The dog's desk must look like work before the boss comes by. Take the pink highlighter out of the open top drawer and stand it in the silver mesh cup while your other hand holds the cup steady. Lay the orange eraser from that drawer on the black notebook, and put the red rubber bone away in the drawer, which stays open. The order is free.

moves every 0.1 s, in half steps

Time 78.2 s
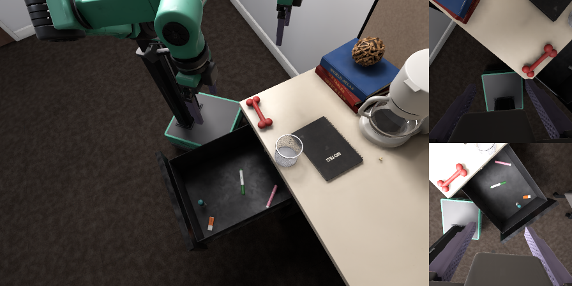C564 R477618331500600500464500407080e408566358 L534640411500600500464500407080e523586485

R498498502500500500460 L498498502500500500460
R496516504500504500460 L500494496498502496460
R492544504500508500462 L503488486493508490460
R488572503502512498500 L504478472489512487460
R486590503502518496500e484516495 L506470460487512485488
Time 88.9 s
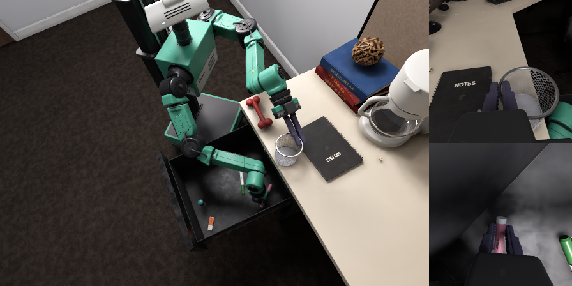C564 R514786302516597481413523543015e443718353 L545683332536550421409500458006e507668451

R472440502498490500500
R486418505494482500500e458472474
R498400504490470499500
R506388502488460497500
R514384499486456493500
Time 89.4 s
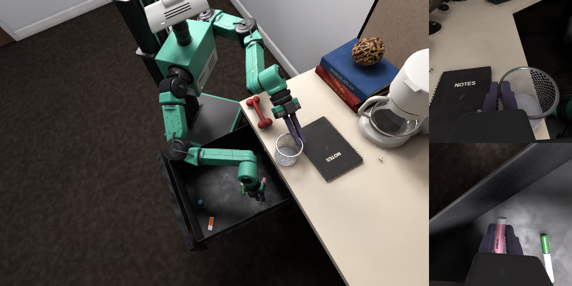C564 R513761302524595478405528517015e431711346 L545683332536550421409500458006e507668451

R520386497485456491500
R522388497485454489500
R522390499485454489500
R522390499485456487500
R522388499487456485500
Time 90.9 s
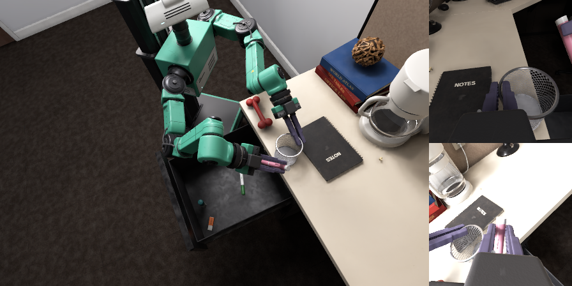C564 R527667308584554498475537410015e434689339 L545683332536550421409500458006e507668451

R520418543474468473500
R523428549474468473500
R525440555476466473500
R527452557476466473500
R527462555479468475500
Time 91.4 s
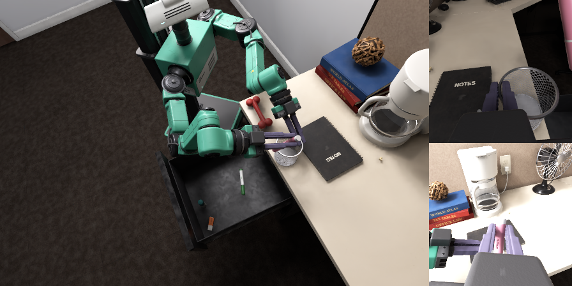C564 R534650322593533517512516402015e440688340 L545683332536550421409500458006e507667451

R523474553483468477500
R519482545487470477500
R514492537489472481500
R510500527495474484500
R505506520499478486500
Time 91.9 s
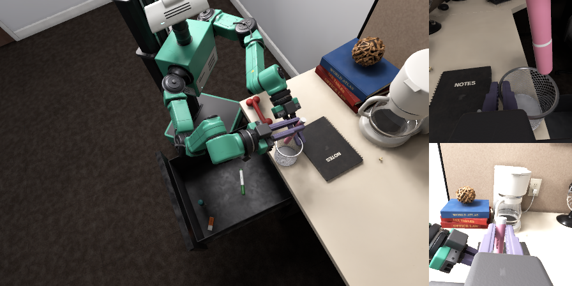C564 R539648332590518539539501408015e446691342 L545683332536550421409500458006e507667451

R501504510500488492500
hold
hold
hold
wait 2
R498498504
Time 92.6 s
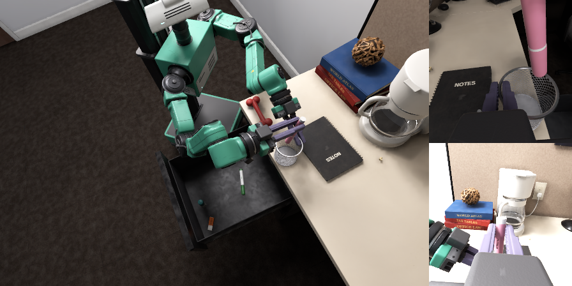C564 R539648332589516542542500409015e446692342 L545683332536550421409500458006e507667451

hold
hold
hold
R500520502
R502546500
R500560498
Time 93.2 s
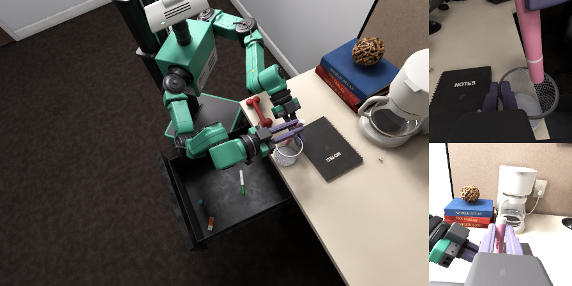C564 R539652333589516542542500409015e445695342 L545683332536550421409500458006e507667451

R498564498500498500500
R496562498
R496560500
R494552500
R494546498
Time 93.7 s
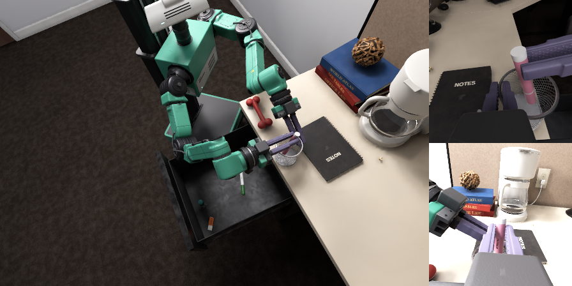C564 R538670331589516542543500410015e438706344 L545683332536550421409500458006e507667451

R496538498
R496532500e484514503
R496524502
R496516500
R498508500
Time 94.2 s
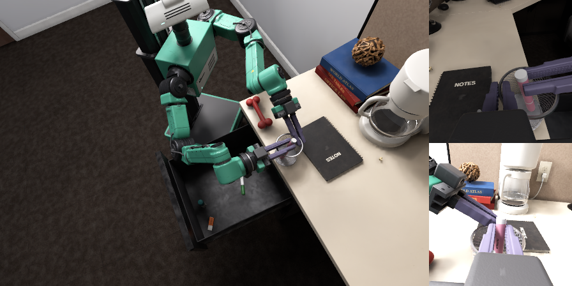C564 R537679331589516542543500410015e435709345 L545683332536550421409500458006e507668451

R498504502500500500511
hold
hold
hold
hold
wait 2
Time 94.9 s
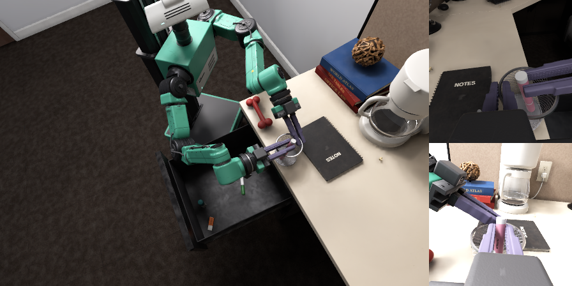C564 R537680331589516542543500410023e435710345 L545683332536550421409500458006e507668450

hold
hold
hold
R494490500 L498500502500500498517
R490482499
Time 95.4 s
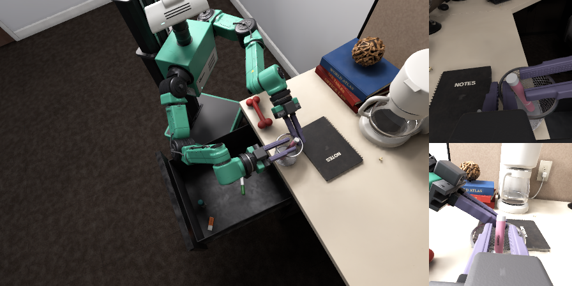C564 R536679331589516542543500410026e435710345 L545683332536550422409500458006e507668451

R486474495 L498496506
R482468493 L497492510
R473458491500506508500 L491478523498500500500
R470452494501512516500 L484468535e524476537
R478456507505516524500 L487458549
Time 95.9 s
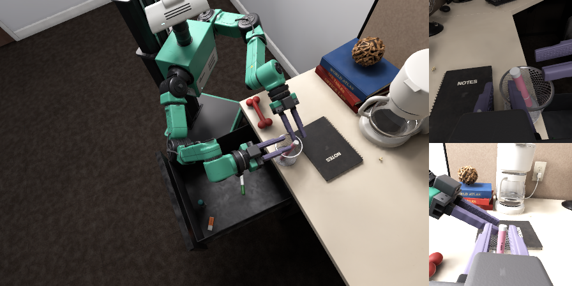C564 R531670328590521538539503408026e432703343 L543680336536550421409500458023e511665456

R489464519512520531524 L495456560
R496474528518524537500 L510454576500500500500
R496482536522526539500 L527454589498498500500
R492490541522528537500 L538460598498498500500e531486586
R488496541522532533500 L544466602498498500500e525490589
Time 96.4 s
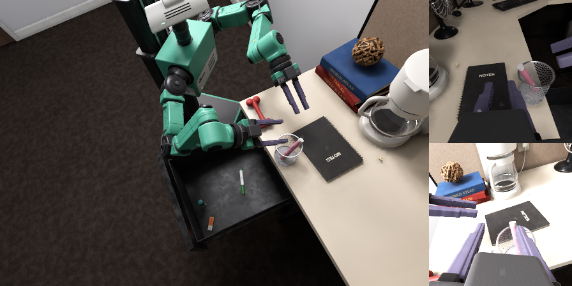C564 R529664336585547524511528405050e431691339 L548668357538548421410500457023e520659476

R482502541522536531500 L542472598e517498587
R476510543518538529500 L539478592500498498540
R473516546514540529500 L535484582500498498540
R471520548510540529500 L528488575500498500540
R473522550506538534500 L524490567500500500531
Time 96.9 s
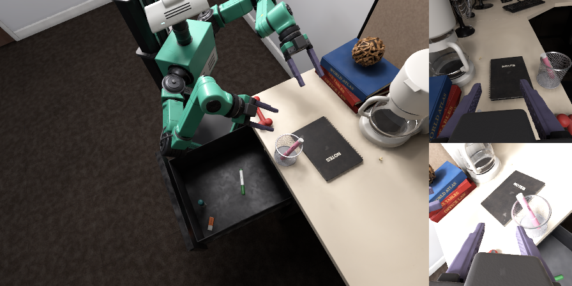C564 R522667347574568502467539414050e434686339 L558663381540547421411500455063e523660497

R477524553504536536500e552466507 L519492555498500500500e501506526
R479524557504534538500e551452511 L510496533e497502526
R481522557506532540500e545442513
R483522559508532540500e533424518
R485524557510532539500e519416523
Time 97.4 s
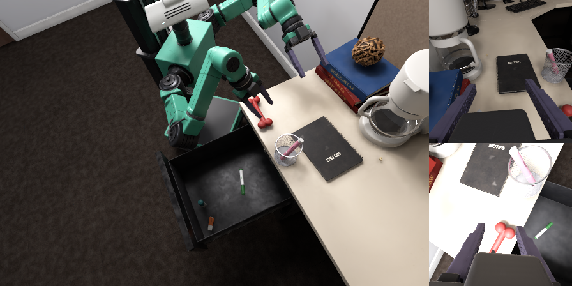C564 R517674363542590486429523433050e446671342 L561662388540546421411500455080e523661504

R485524553512530537500e518422527
R487522549514528533500e520442527
R490522543516526527500e521462523
R492524537515524523500e521478519
R494526528515522519500e513486511
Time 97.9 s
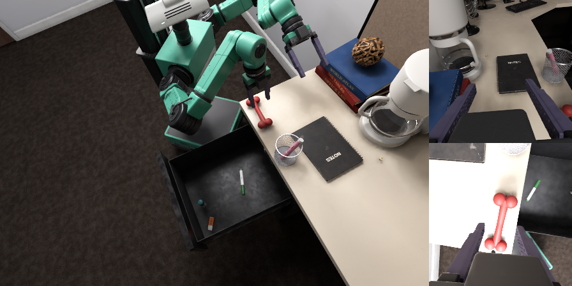C564 R514681375509599491410505457050e451657349 L561662388540546421411500455080e523661504

R495526520515520513500e504492506
R497516512e500496502
R498504504504502502500
hold
R498498500500500500500
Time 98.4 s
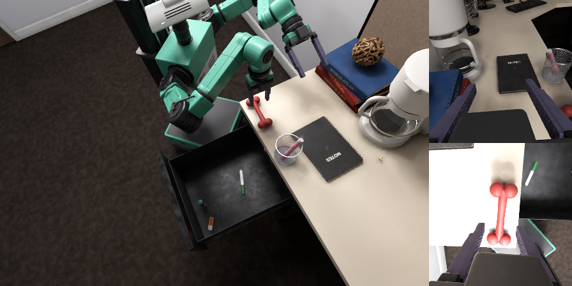C564 R514685378502600498406501465050e452656350 L561662388540546421411500455080e523661504

hold
hold
L498498500
L498496498
hold
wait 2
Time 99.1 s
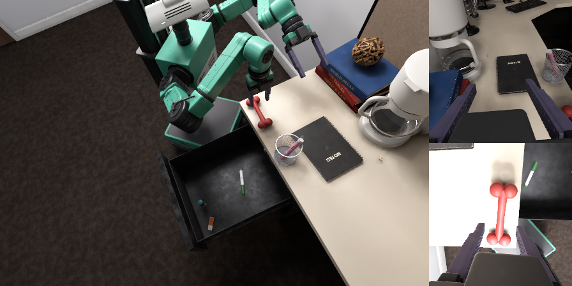C564 R514685378502600498406501465050e452656350 L561662388540546421411500455080e523661504

R500526500e490500497
R500552500e485506491
R498558500
R498554500
R500548500 L498500502
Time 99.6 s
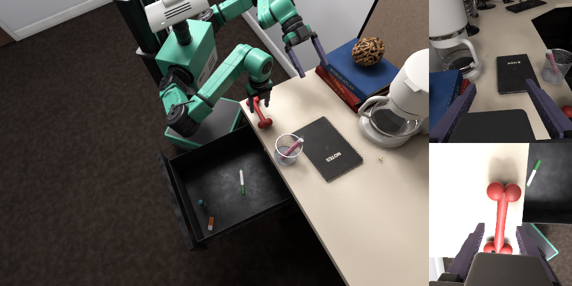C564 R514697377502600497406501465050e449659347 L561662388540546421411500455080e523661504

R500538500
R498528502
R500518502
R500510500
R498504500
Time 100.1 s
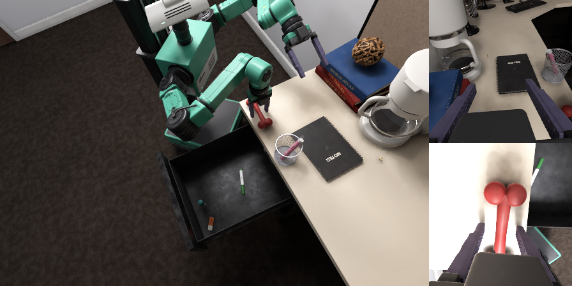C564 R514705377502600498406501465050e448662346 L561662388540546421411500455080e523661504

hold
hold
R500500502500500498460
hold
R498498500
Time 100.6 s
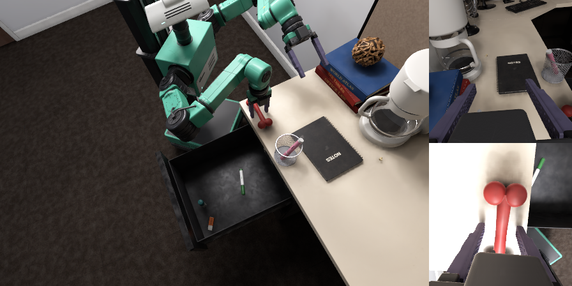C564 R514705377503600498406502466039e448662345 L561662388540546421411500455080e523661504

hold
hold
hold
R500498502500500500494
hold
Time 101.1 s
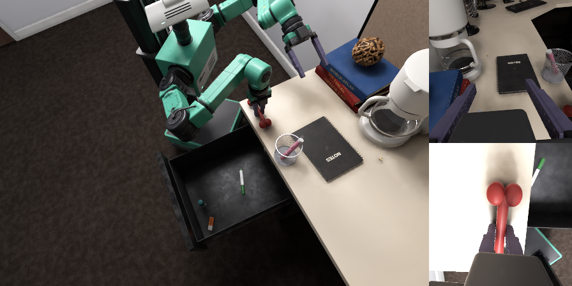C564 R514705377503600498406502466015e448662345 L561662388540546421411500455080e523661504

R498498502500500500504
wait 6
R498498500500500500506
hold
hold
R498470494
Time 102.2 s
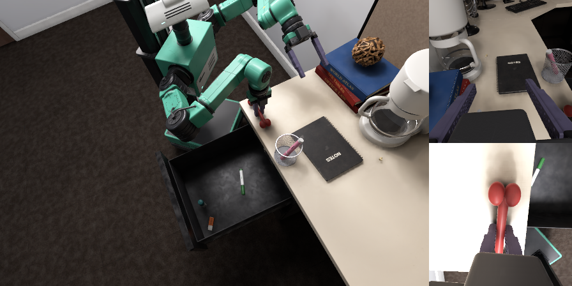C564 R514704377503600498406502466013e448662345 L561662388540546421411500455080e523661504

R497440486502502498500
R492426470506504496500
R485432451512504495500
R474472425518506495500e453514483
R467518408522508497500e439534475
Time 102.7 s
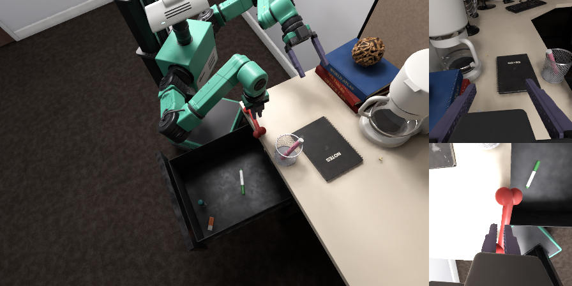C564 R510691363507599509405510470009e441661344 L561662388540546421411500455080e523661504

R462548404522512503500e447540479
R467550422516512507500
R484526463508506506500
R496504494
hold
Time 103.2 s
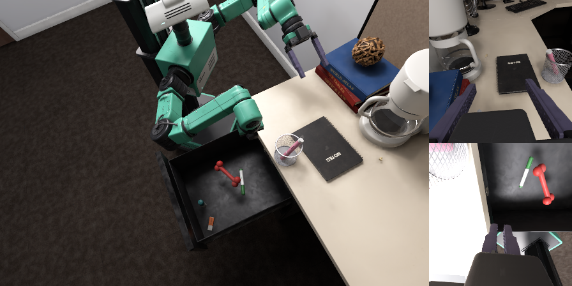C564 R505699350505598520403509477009e433668341 L561662388540546421411500455080e523661504

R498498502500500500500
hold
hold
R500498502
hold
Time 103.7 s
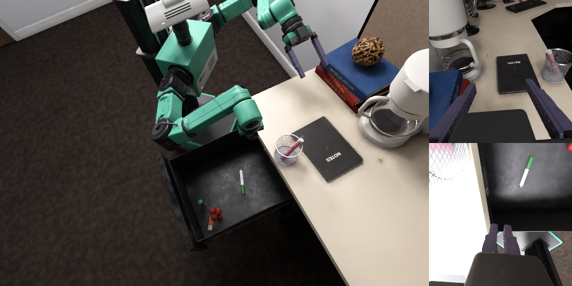C564 R505699350505598520403510477009e433668341 L561662388540546421411500455080e523661504

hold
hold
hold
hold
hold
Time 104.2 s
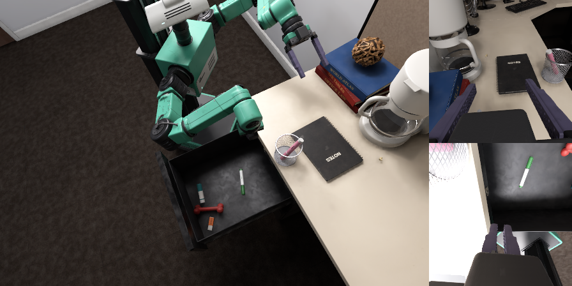C564 R505699349505598520403510477009e433668341 L560662388540546421411500455080e523661504

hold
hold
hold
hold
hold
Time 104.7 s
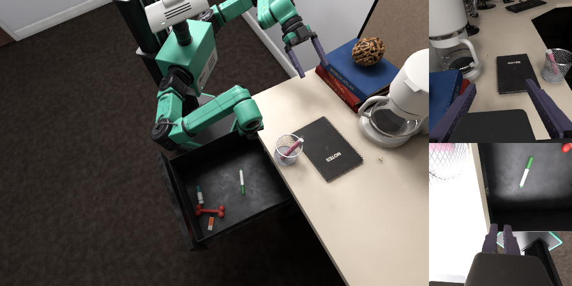C564 R505699349505598520403510477009e433668341 L561662388540546421411500455080e523661504

R485506481500494500529
R474518459500488500500
R475540447502480500500
R481560441502474500500
R482576437500468502500
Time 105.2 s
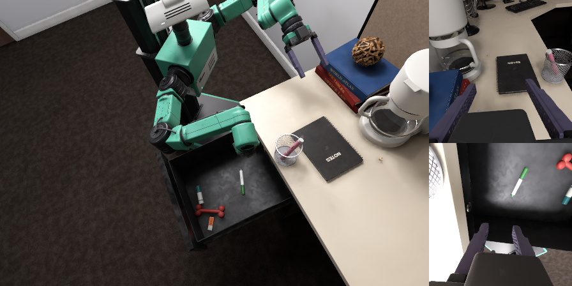C564 R500708338502597522407510464038e430672340 L560662388540546421411500455080e523661504

R478586437500464506500
R470588436503462512500
R460586436503462516500
R448582437501462520500
R438576437497462522500e526514501
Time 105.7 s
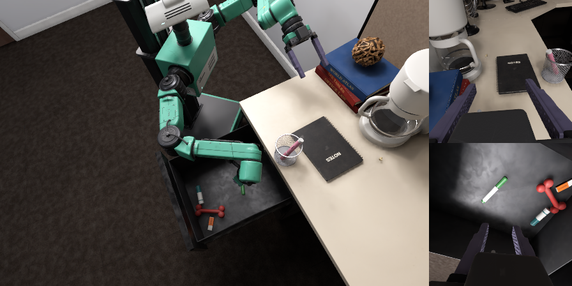C564 R489735318479595523428500431038e435678339 L561662388540546421411500455080e523661504

R430574440497462522500e520512501
R427572442497460520500
R423570448497460516500
R419570453497460512500
R424568460496460508500
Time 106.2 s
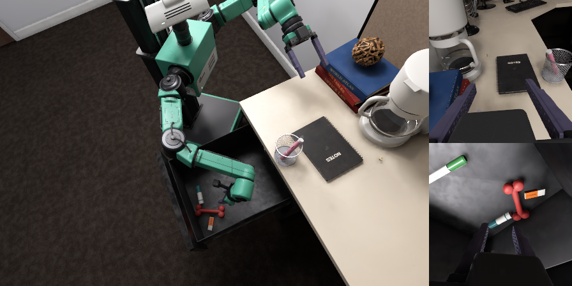C564 R468755303458590509459490409038e434683339 L560662388540546421411500455080e523661504

R430564466498460506500
R438560473500464504500
R447558479500468504500
R459554484500472504500
R473548489498476502500
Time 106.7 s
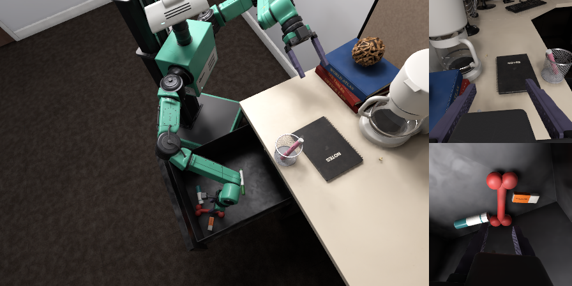C564 R453772297453588496490490401038e427687339 L560662388540546421411500455080e523661504

R486528497498486500500
hold
R500498502
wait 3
R500496500
hold
hold
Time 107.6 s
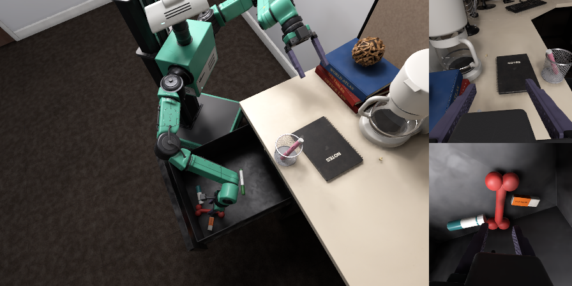C564 R453775296453588493493489401038e426688339 L560662388540546421411500455080e523661504

hold
R490522501
R480546499
R478552499500498500500
R480550499
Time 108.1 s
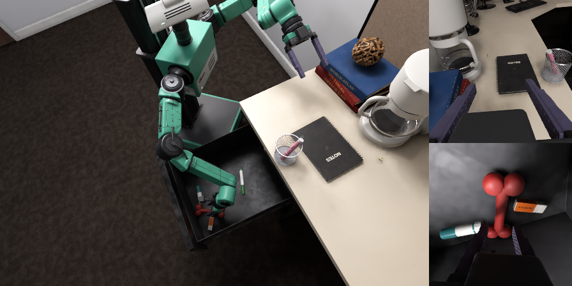C564 R449784296453588493494489401038e427690339 L560662388540546421411500455080e523661504

R482542499
R486534499
R490526499e516506501
R494516500
R496508500
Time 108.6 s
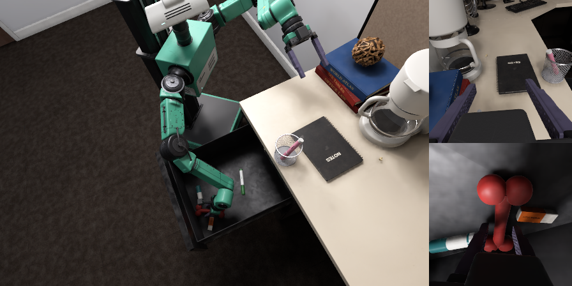C564 R446792295453588493494489401038e431693340 L561662388540546421411500455080e523661504

R498504502
hold
hold
R498498500500500500472
hold
hold
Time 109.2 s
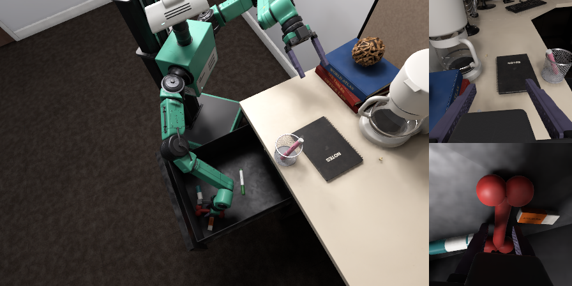C564 R446793295453588493494489401027e431693340 L560662388540546421411500455080e523661504

hold
hold
hold
R500498502500500500493
R500498502498500500504
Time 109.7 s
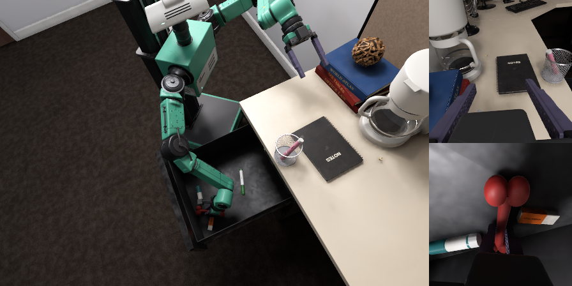C564 R446793295453588493494489401015e431693340 L560662388540546421411500455080e523661504

hold
hold
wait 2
R508478502500498500500
R520460501500496500500
R538450500500488500500
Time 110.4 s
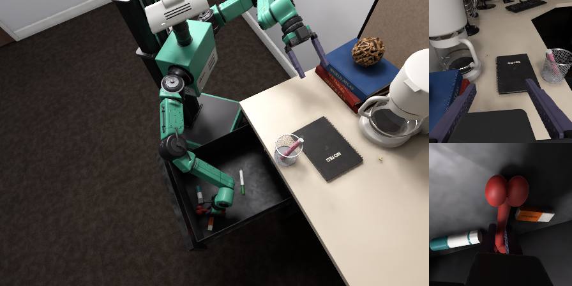C564 R448789295454588492496488401014e430692339 L560662388540546421411500455080e523661504

R558450501502476500500
R580462501502466500500
R594476499500458500500
R592488499498458500500
R584496501500460500500
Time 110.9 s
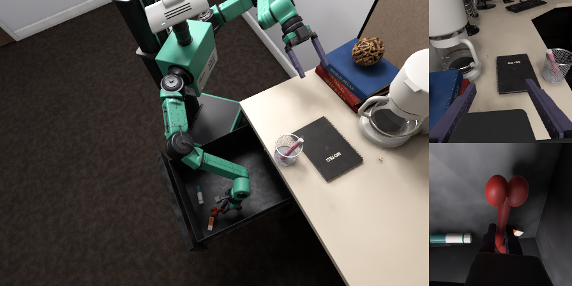C564 R470781295458588478528489405014e438691340 L561662388540546421411500455080e523661504

R576504502500464500500e551504513
R566512502500468498500
R550524501500476498500
R532532502500484498500
R514520501
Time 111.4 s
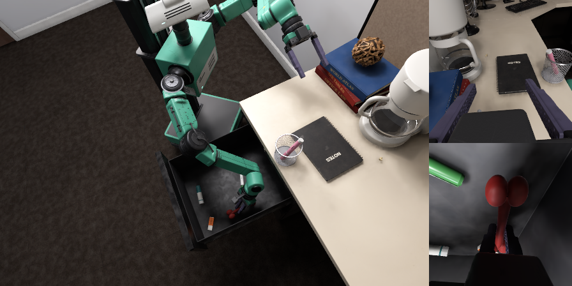C564 R486787295465588469552490415014e450695344 L561662388540546421411500455080e523661504

R504504502
R500498502
hold
R498498502
R498508502498500500500
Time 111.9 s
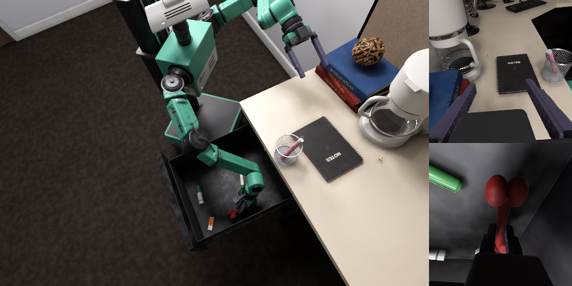C564 R486788295466589468552490415014e450696344 L561662388540546421411500455080e523661504

R498520500
R498520500498500500500
R498514502
R498506502
R500502500498500500524
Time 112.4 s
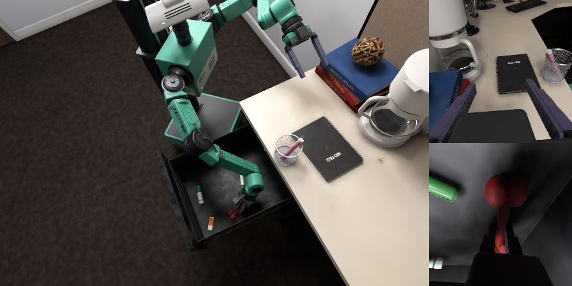C564 R486793295466588467553489416014e452699346 L561662388540546421411500455080e523661504

hold
hold
hold
hold
hold
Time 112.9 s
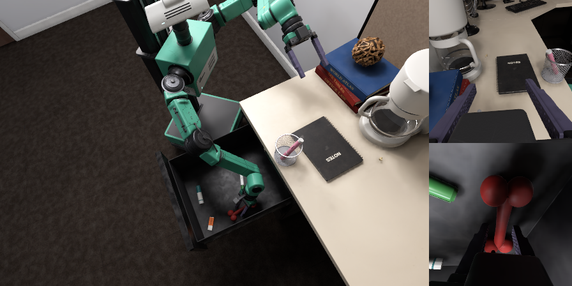C564 R486793295466588467553488416038e453699346 L560662388540546421411500455080e523661504

R496472504502506498500
R492446506504512494500
R486444509501524490500
R483456511499534488508
R481468513497540486500
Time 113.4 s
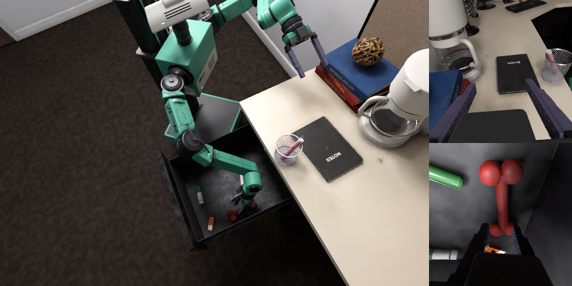C564 R484783296467590473536486408038e445692342 L560662388540546421411500455080e523661504

R479476513495544486500
R475484515495546486500
R475488515493544484500e465484492
R473490516491544484500
R469490518491546484500
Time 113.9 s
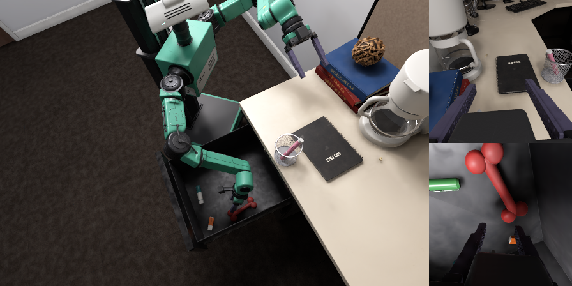C564 R477779300471594480493478403046e434688339 L561662388540546421411500455080e523661504

R463490520491546484500
R457492522491544484500
R447494527489544485500
R438494532489544485500
R430494536491542480500
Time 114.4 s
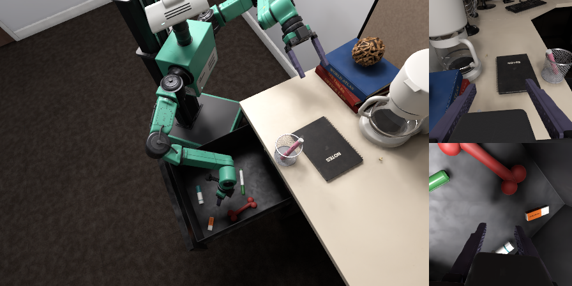C564 R464777307478596482449473418046e414686340 L560662388540546421411500455080e523661504

R424494538491542478500
R422494538493542480500
R426492534495542480500e415490551
R436494530495540480500e425496550
R447498525495538482500
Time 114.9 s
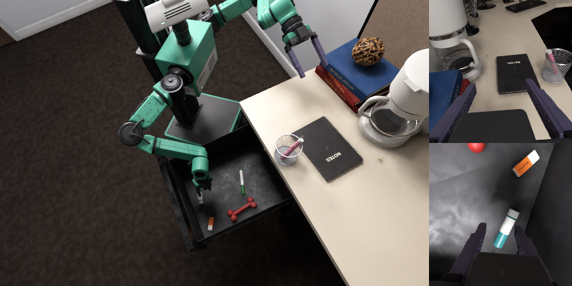C564 R444775316491598481417482447046e389683353 L560662388540546421411500455080e523661504

R459502518495534486500
R469504514493532488500
R478508509494528492500
R486510505494522494500
R494508502496514496500
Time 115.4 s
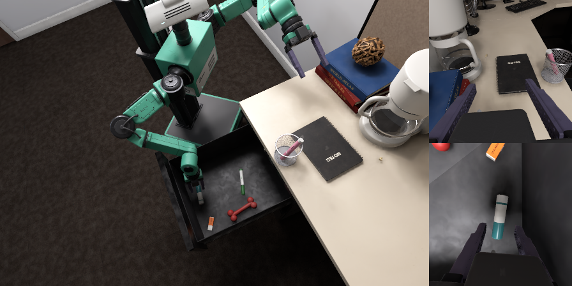C564 R437777319495597477404489474046e381682360 L560662388540546421411500455080e523661504

hold
hold
hold
R500518494
R499540488
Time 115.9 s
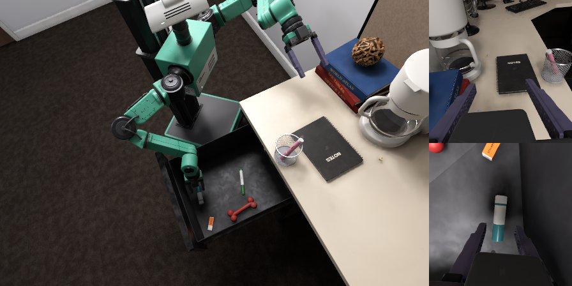C564 R436781318495597477404489476046e382683359 L560662388540546421411500455080e523661504

R499546486498500500500e528500470
R497540488498500500497e532492472
R498534494e529492474
R500528496500500498496e525498481
R500522496e519498485
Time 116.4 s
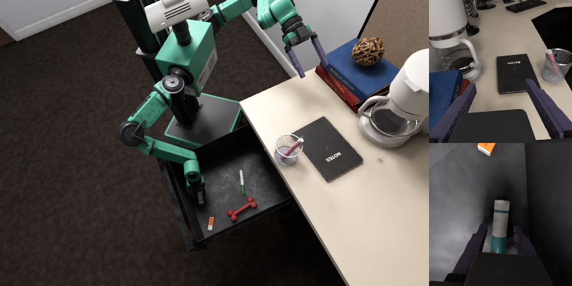C564 R436792316495597477404489476042e390682352 L560662388540546421411500455080e523661504

R500514498e515498489
R498508500e512498493
R498504500e508494494
Re506500498
hold
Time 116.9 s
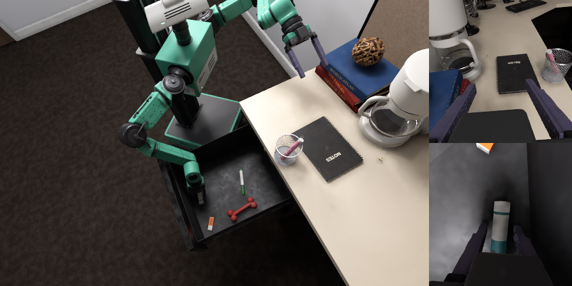C564 R436794315495597477404489476042e393681350 L560662388540546421411500455080e523661504

hold
R500498502500500500478
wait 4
R500498500500500500495
hold
hold
